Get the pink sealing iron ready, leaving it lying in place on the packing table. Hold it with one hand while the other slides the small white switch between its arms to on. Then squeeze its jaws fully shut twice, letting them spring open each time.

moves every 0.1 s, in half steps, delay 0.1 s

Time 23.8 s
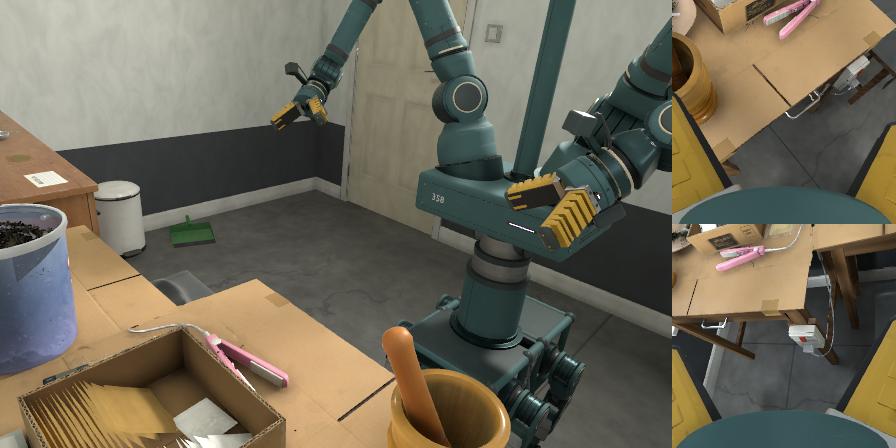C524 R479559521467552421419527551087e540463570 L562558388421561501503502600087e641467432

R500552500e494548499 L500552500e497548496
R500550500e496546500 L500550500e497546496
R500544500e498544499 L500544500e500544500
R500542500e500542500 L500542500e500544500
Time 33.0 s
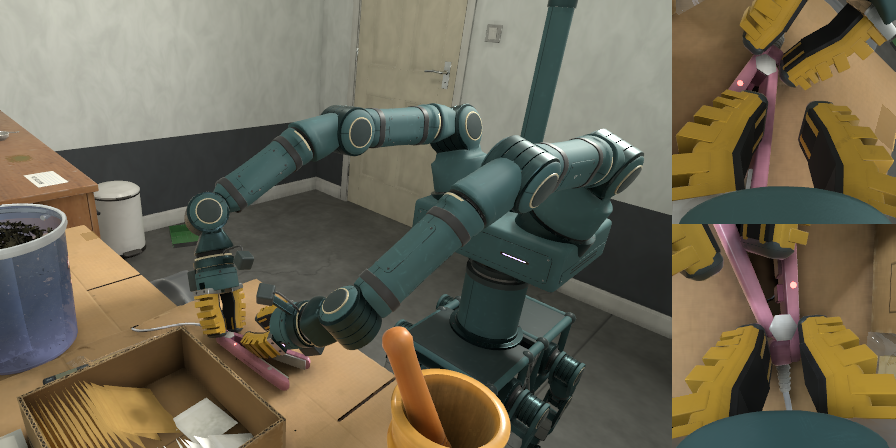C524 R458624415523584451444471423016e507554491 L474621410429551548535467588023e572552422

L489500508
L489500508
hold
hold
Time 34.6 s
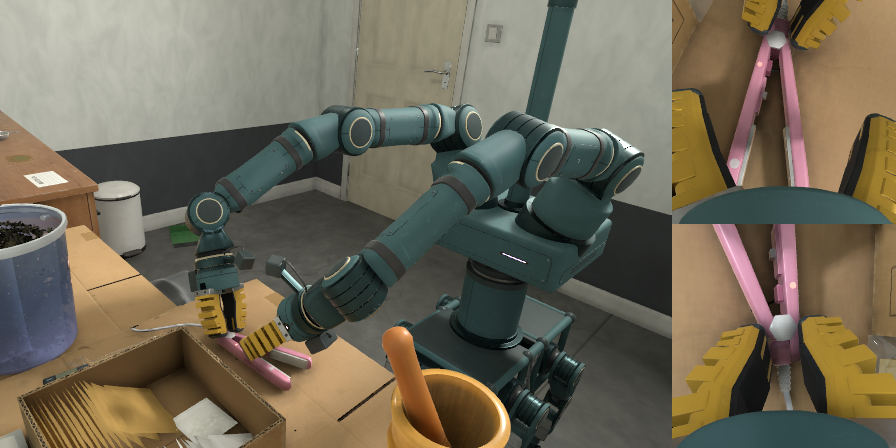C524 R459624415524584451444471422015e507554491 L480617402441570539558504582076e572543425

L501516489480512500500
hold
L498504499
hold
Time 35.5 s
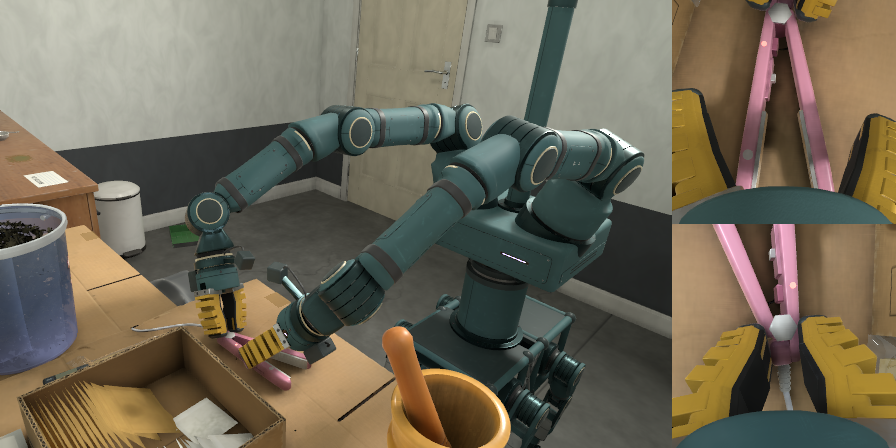C524 R459624415524584451444471422015e507554491 L481622401443574536562510578076e571546425

L502520501500498500500
L500516500500498500460
L496508494500500500460
L490502489500500500460
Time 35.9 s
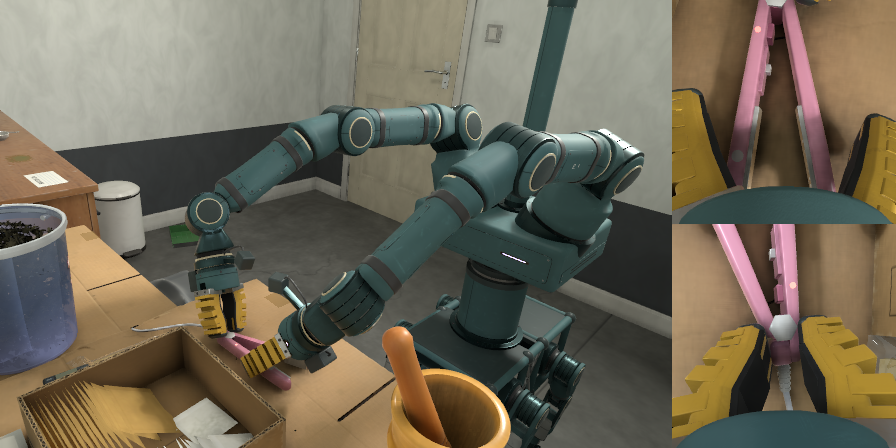C524 R459624415524584451444471422015e507554491 L481625402442574535561510578076e570547425

L491500487
L492502489
L493502492499500502460
L494500495500500500460
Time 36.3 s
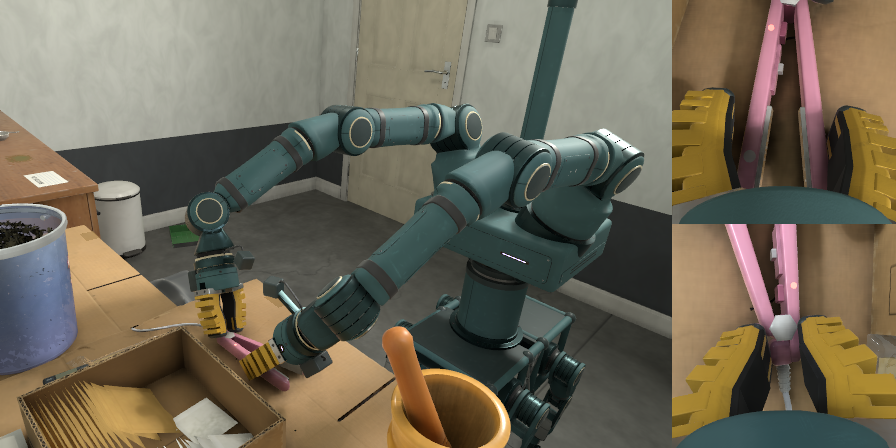C524 R459624415524584451444471423015e507554491 L479626399443574535562510578043e569552425

L497500496500500500490
L498500499500500500490
L498500499499500502490
L500500500500500500490
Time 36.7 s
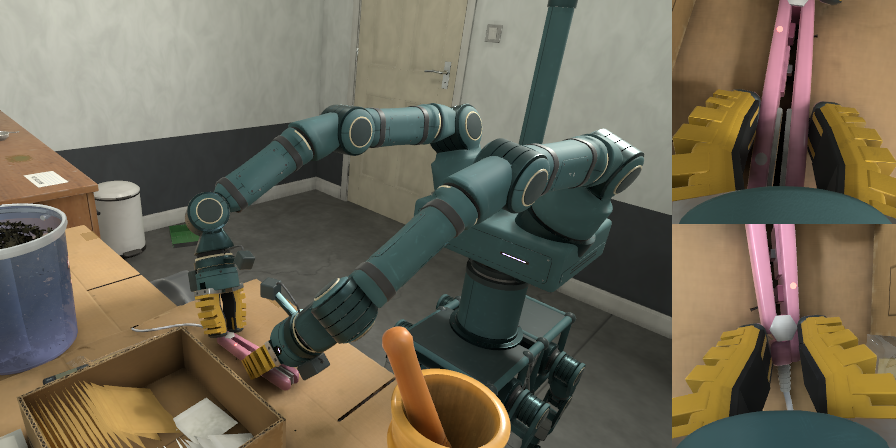C524 R459623415524584451444471422014e507553491 L479626399443574536562510578027e569553425

L498500499500500500490
L500502500500500500490
L499502502500500500490
L499502502500500500490
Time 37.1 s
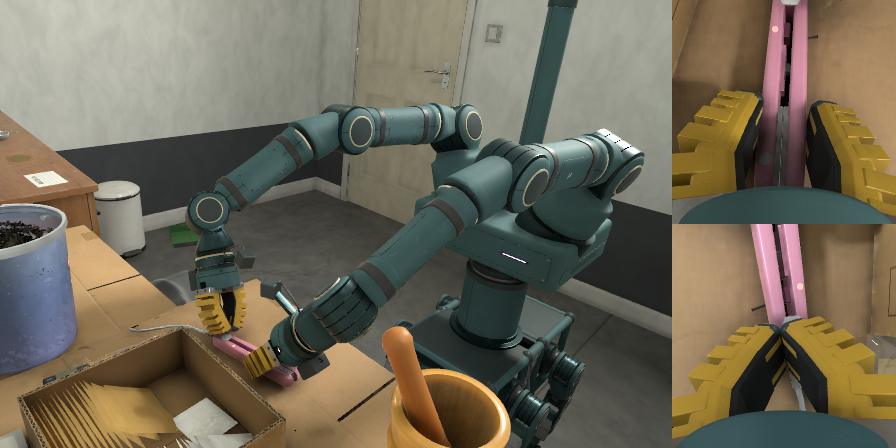C524 R459623415524584451444471422000e507553491 L479625399442574535561510578026e569553425

L499502502500500500490
hold
hold
hold
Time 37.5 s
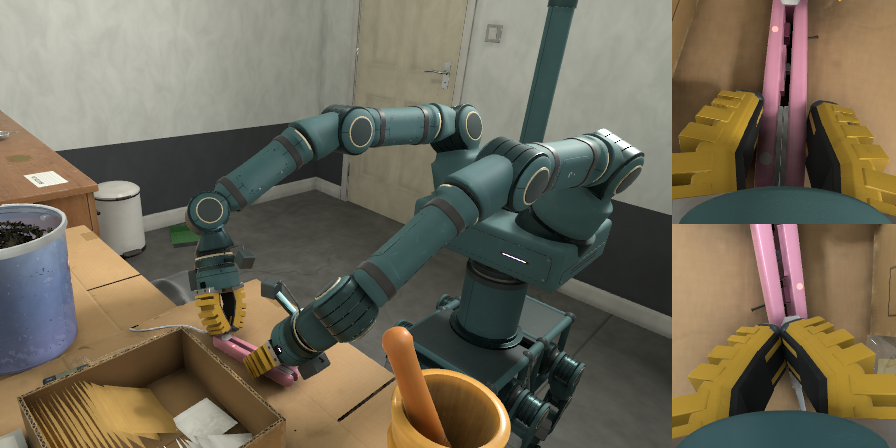C524 R459623415524584451444471422000e507553491 L479625399442574535561511579026e569553425

R500498500500504500526 L500502500500502500540
R498492499498506499500 L500502500500502500540
R496486498499508497500 L500502500500500500540
R496482498499508497500 L500502500501500498540
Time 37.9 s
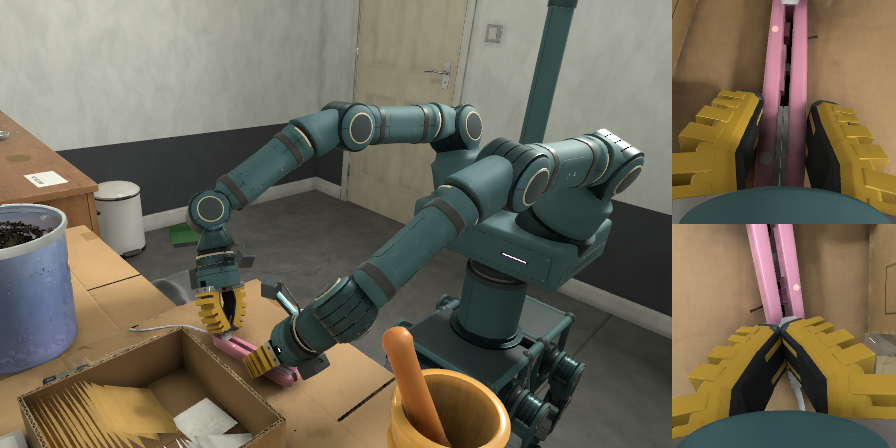C524 R459622415523584450442470424006e507552491 L479626399442574535562511578026e569553425

R497484496499508497500 L500500500501500498540
R495488496498506499500 L498498499498500499530
hold
hold
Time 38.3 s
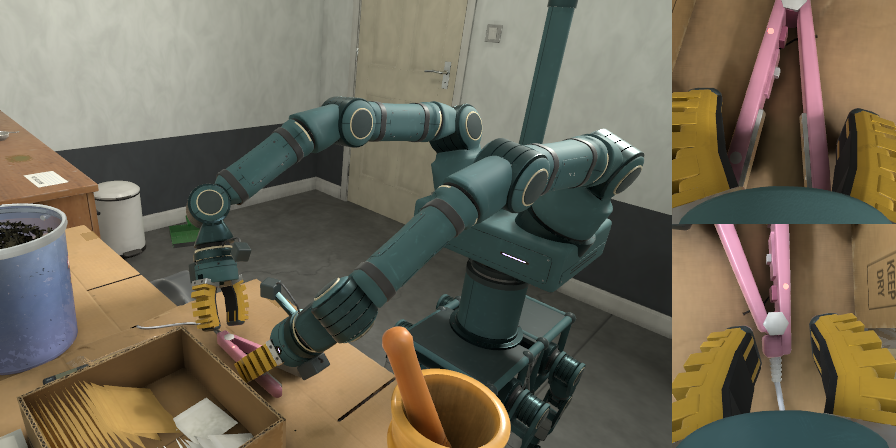C524 R458619414521583448438471427034e507549492 L478626399443574535562511578076e569553425

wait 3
L500500500500500500460
L500500500500500500460
L500500500500500500460
hold
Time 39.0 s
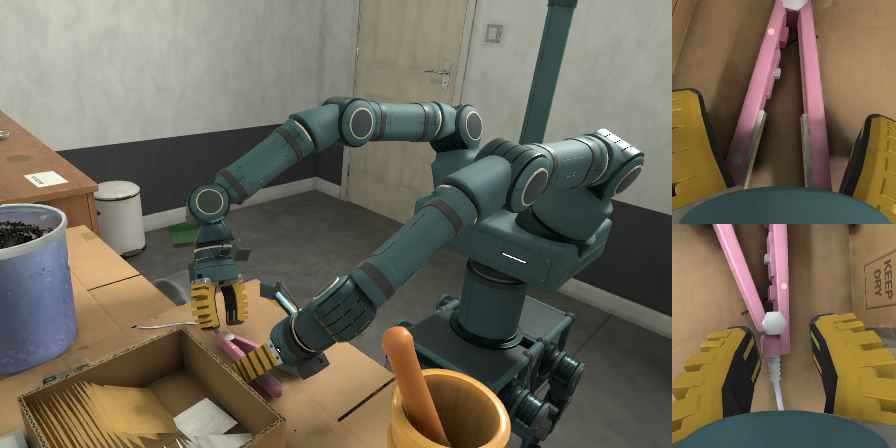C524 R458619414521583448438471427034e507549492 L478626399443574535562511578076e569553425

hold
L500500500500500500460
L502502501500500500490
L500500500500500500490
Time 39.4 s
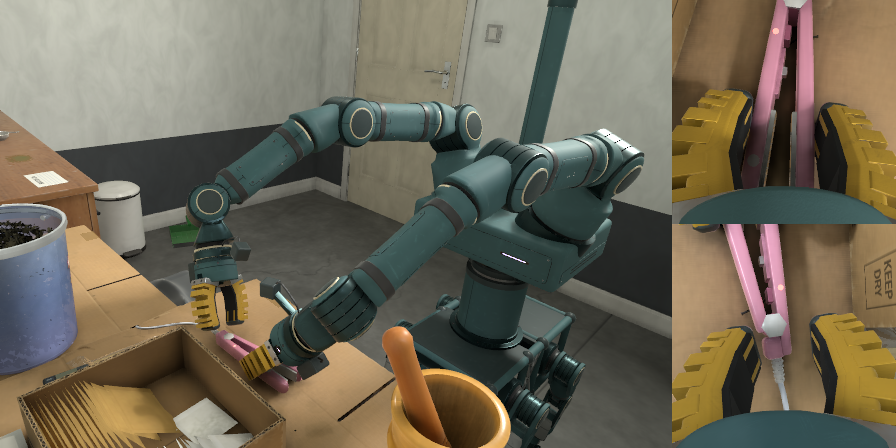C524 R458619414521583448438471427034e507549492 L478626399443574535562511578039e569553425

L500500500500500500490
L500500500500500500490
L500500500500500500490
L500500500502500501490
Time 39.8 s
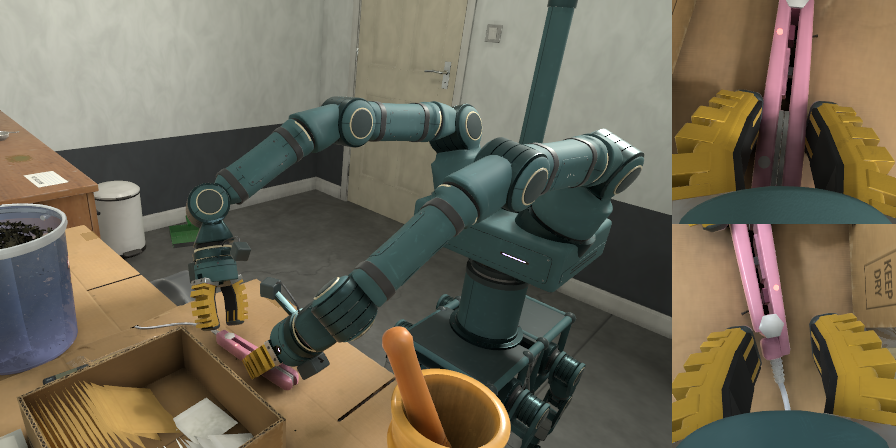C524 R458619414521583448438471427034e507549492 L479626399443574535562511578028e569553425

L500500500500500500490
L500502500500500500490
L500502500500500500490
L500502500500500500490
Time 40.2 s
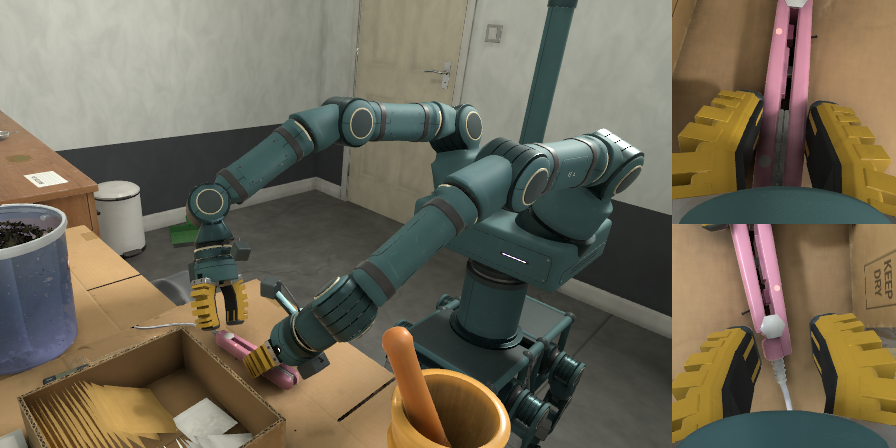C524 R458619414521583448438471427034e507549492 L479625399443574535562510578026e569553425

hold
hold
L500502500500498500540
L500502500500498500540
L500502500500500500540
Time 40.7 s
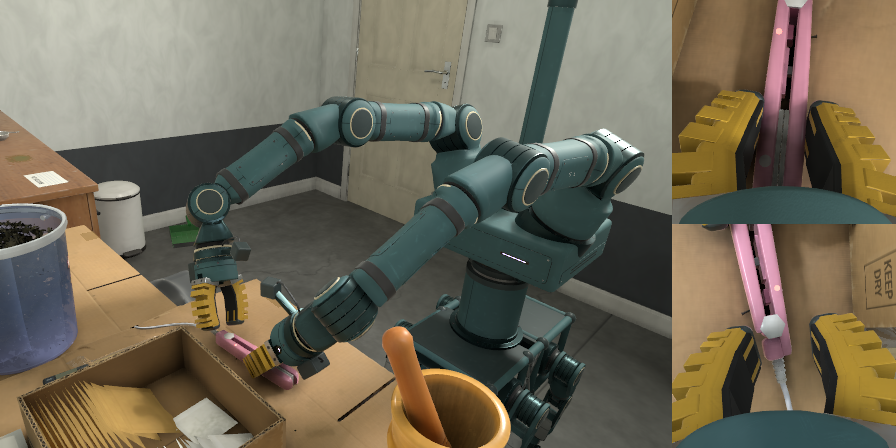C524 R458619414521583448438471427034e507549492 L479625399443574535561511578026e569553425

L500502500500500500540
L500500500500500500516
hold
hold
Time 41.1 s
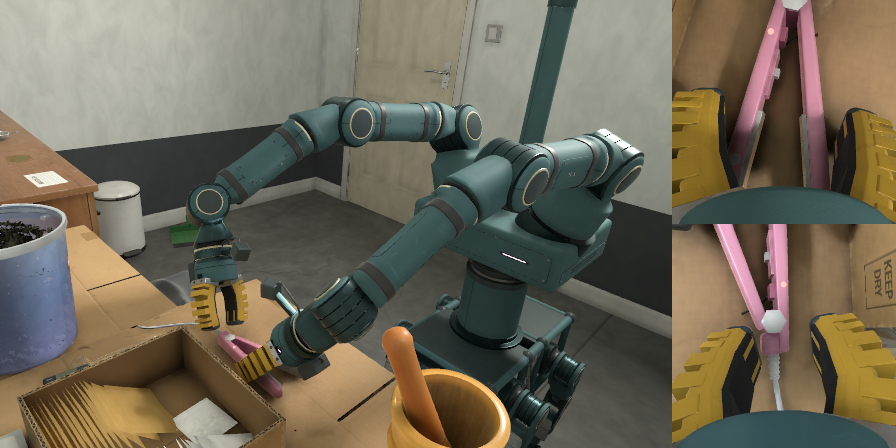C524 R458619414521583448438471427034e507549492 L479626399443574535561510578072e569553425

hold
L500490500
L502472501
L510448507
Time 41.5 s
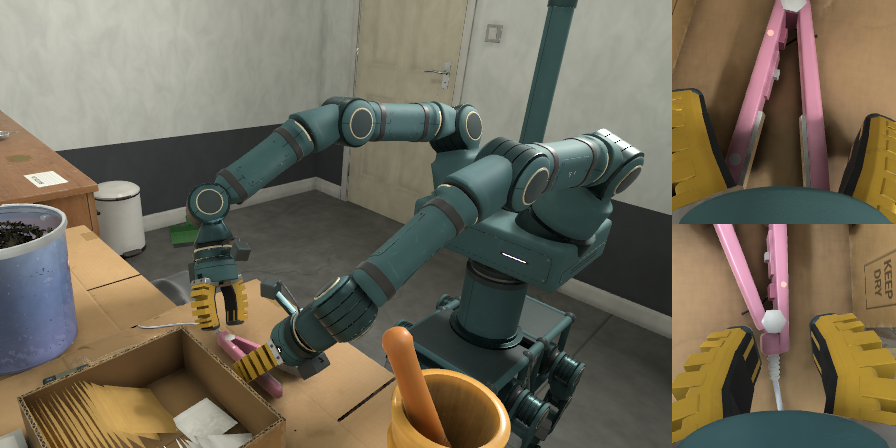C524 R458620414521583448438471427034e507549492 L479625399443574535561510578076e569552425

L523424513
L537414520
L550414526
L560424533501500498507
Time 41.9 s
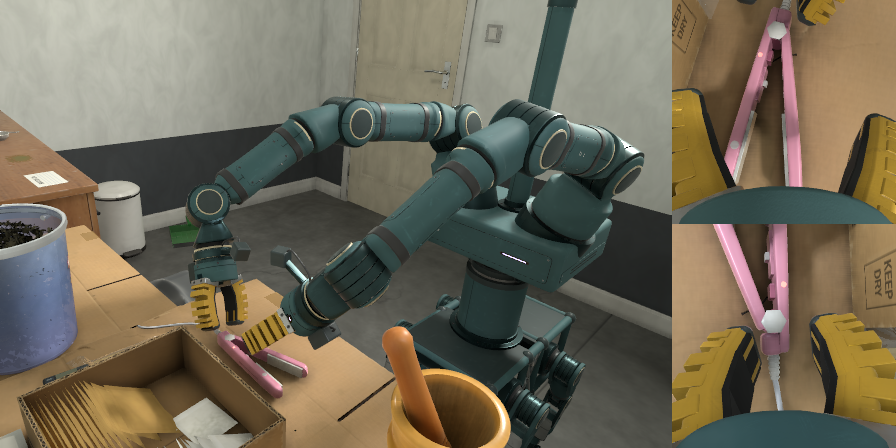C524 R458620414521583448438471427034e507549492 L483611401442574535561511578076e574535425

L565430535
L565440535500502500511
L561452531
L544468523
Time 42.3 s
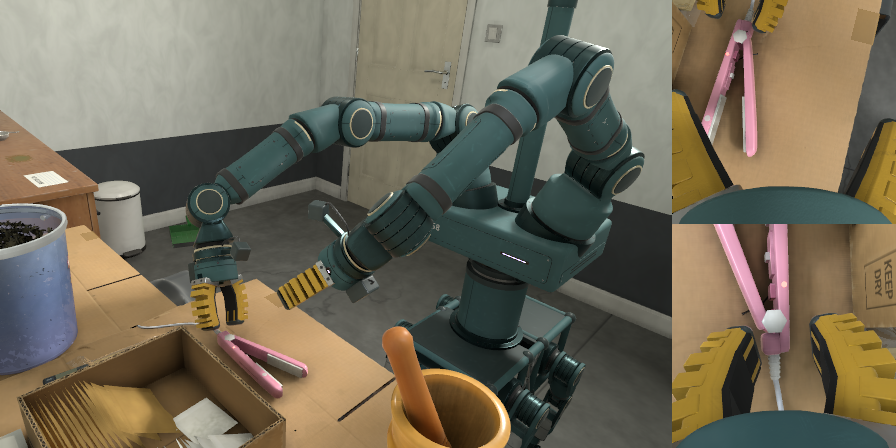C524 R458619414521583448438471427034e507549492 L498595409442574535561511578087e588510427

L521486512
L503498504
hold
hold
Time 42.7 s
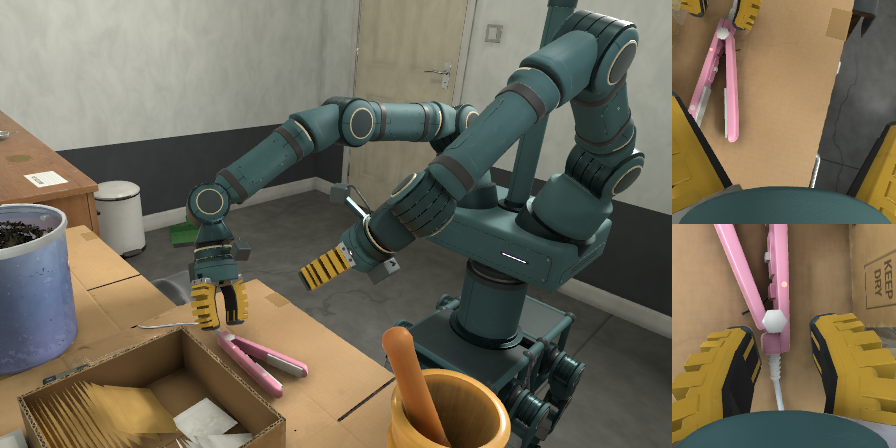C524 R458620414521583448438471427034e507549492 L502592411442574535561511578087e590507428

R505506498500502500500
R508516497
R508522497500502500500
R505522498
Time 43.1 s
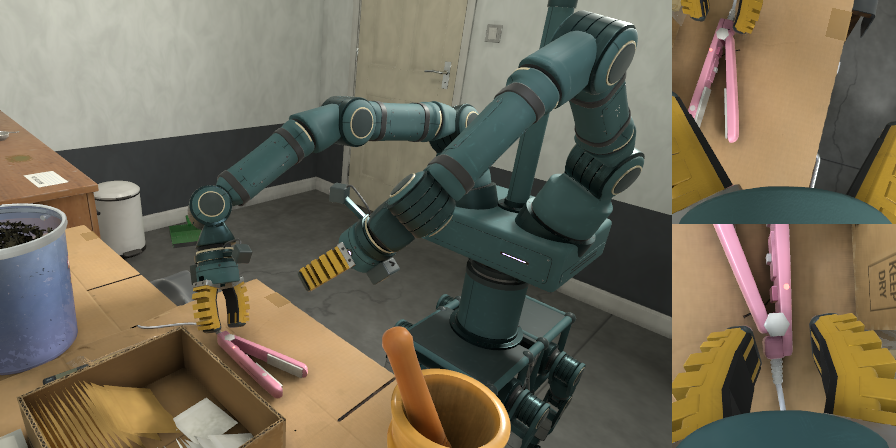C524 R459621414521583448437471428034e507549491 L502592411443574535562511578087e590507428

R503516499
R501512498
R500508500
hold
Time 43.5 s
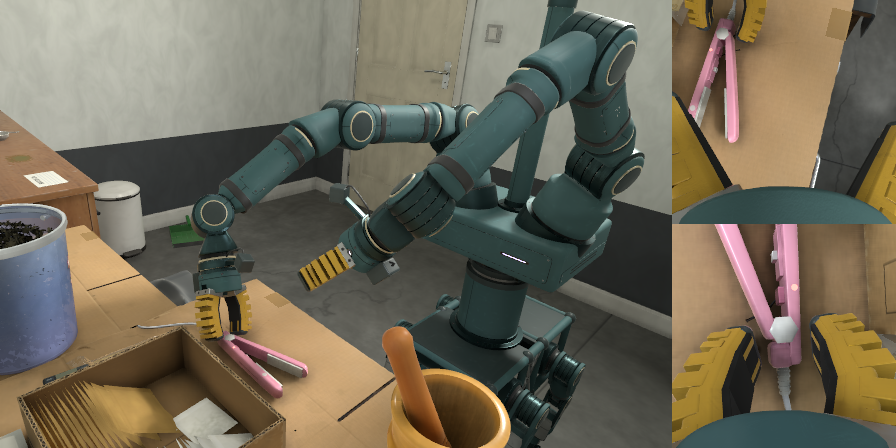C524 R460625413521583448437471428034e507551491 L502592411443574535562511578087e590507428

hold
R500500500500500500466
hold
hold
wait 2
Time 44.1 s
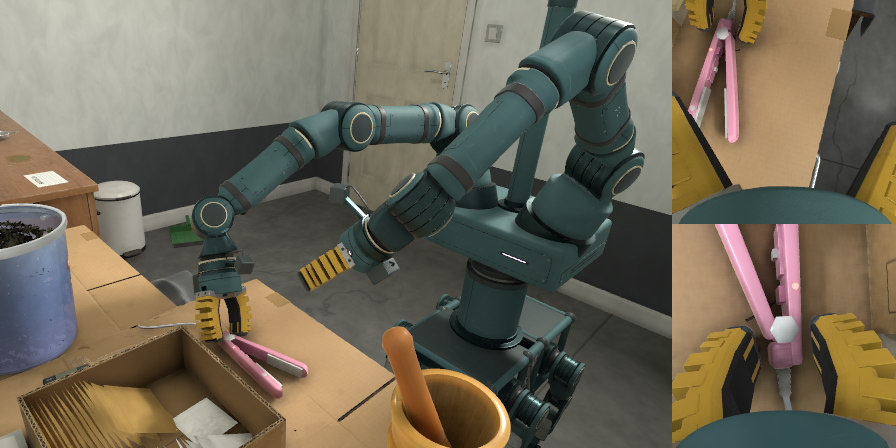C524 R459625413521583448437471428034e507551491 L502592411443574535562511578087e590507428

hold
hold
hold
hold
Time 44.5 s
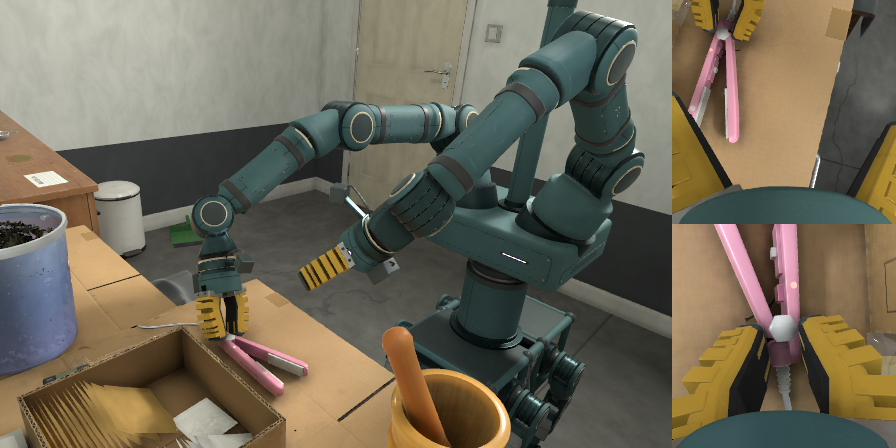C524 R459625413521583448437471428018e507551491 L502592411443574535562511578087e590507428

hold
R501498498504500502500
R499492497505502504500
R492490494504508506500
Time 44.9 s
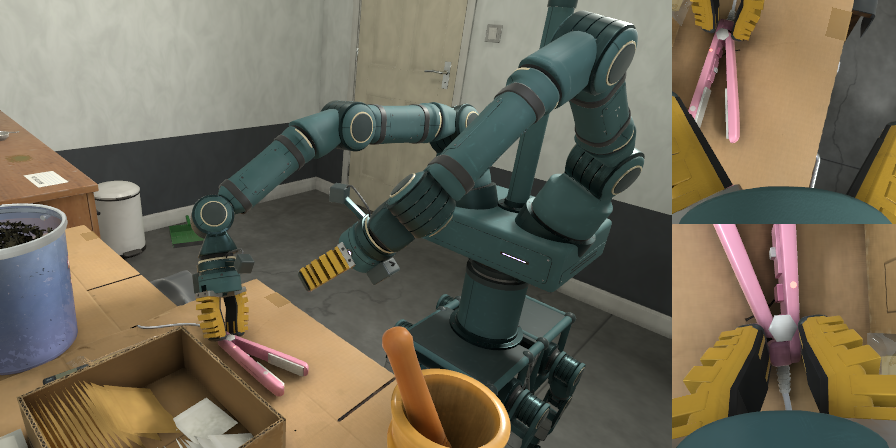C524 R459624413520583449437471428017e507551491 L502592411443574535562511578087e590507428

R485492490503512504500
R479500488500514500500
R480506491496514498500
R486508498495510497500
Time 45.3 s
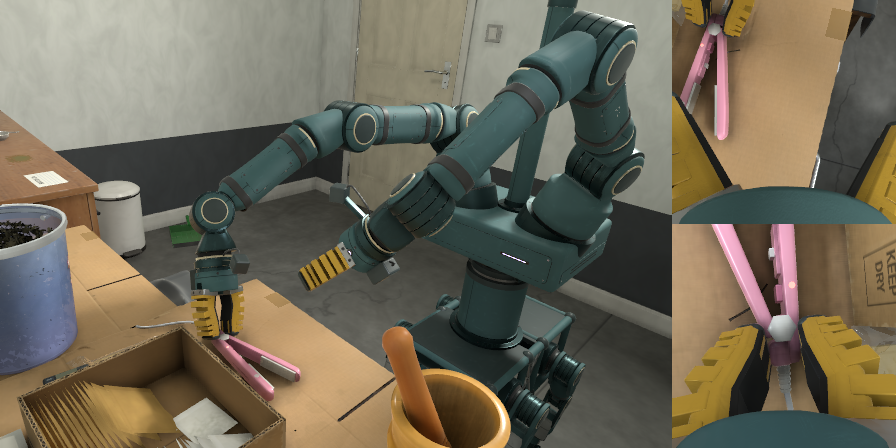C524 R456624411515585449432471433017e508553489 L502592411443574535562511578087e590507428

R494508499495504497500
R498506499496500498500
hold
hold
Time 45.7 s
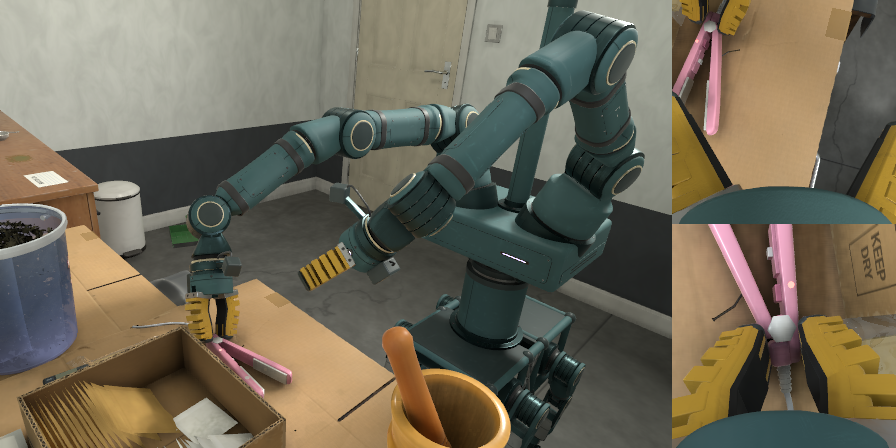C524 R455624411514583446429470436017e507555490 L502592411443574535562511578087e590507428

hold
hold
R500504500500500500524
hold
hold
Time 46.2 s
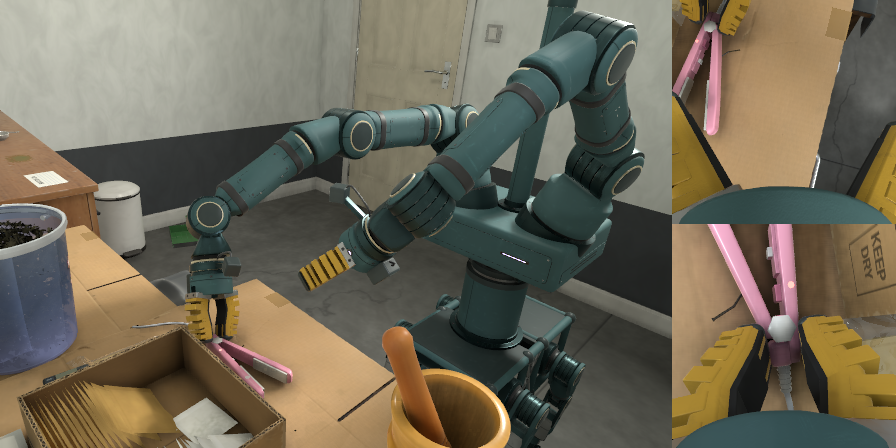C524 R455625411515583446429470436017e507555490 L502592411443574535562511578087e590507428

hold
hold
hold
R500498500
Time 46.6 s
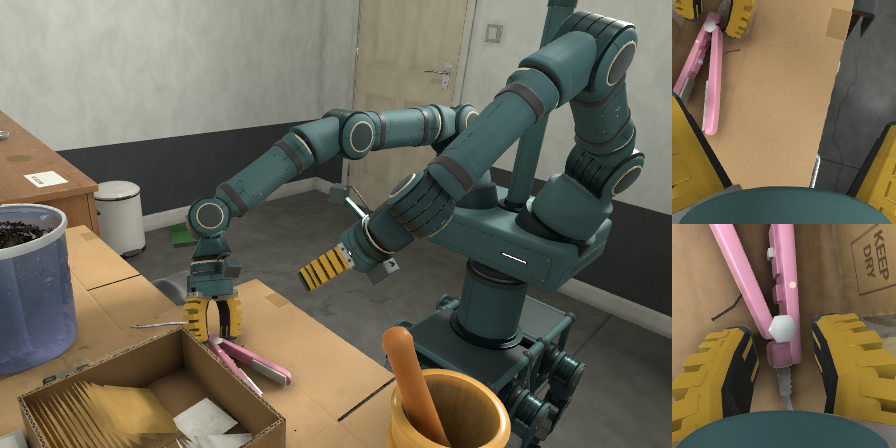C524 R455625411515583446429470436035e507555490 L502592411443574535562511578087e590507428

R499484502
R497466507
R500440520
R503422535501500498508
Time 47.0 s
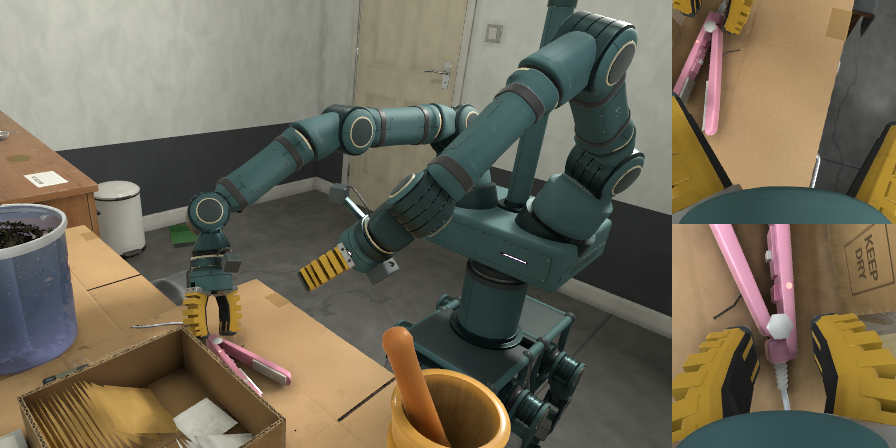C524 R455622412514583446429470436035e507552491 L502592411443574535562511578087e590507428

R508410548
R512418559500500500534
R514426569
R517434572501498498539
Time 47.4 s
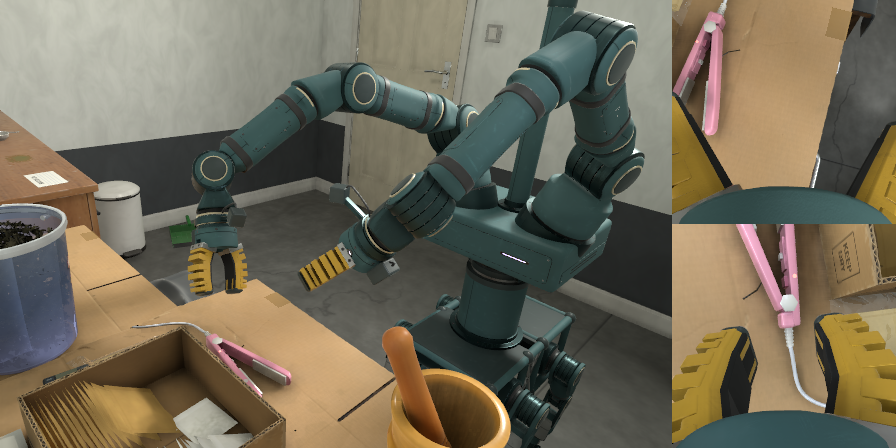C524 R456603423514582445429470437060e508525501 L502592411443574535562511578087e590507428

R518442568
R517452563
R510474540502500501500
R503490517
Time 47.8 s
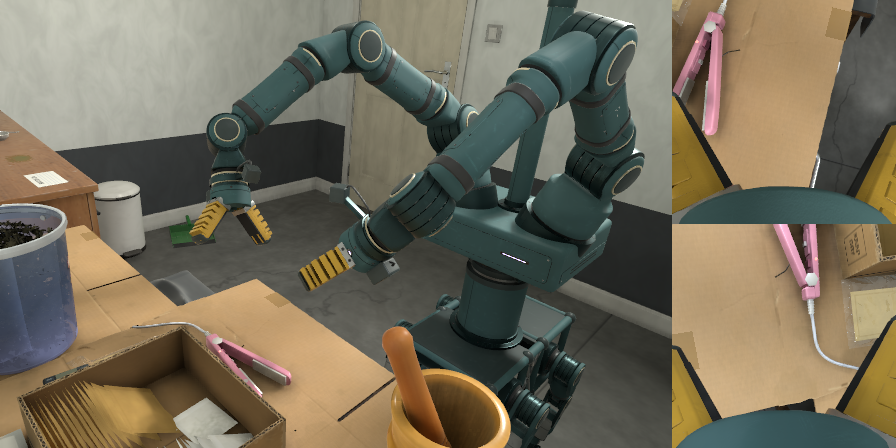C524 R460592435515582445429470436087e510513510 L502592411443574535562511578087e590507428

hold
hold
hold
hold
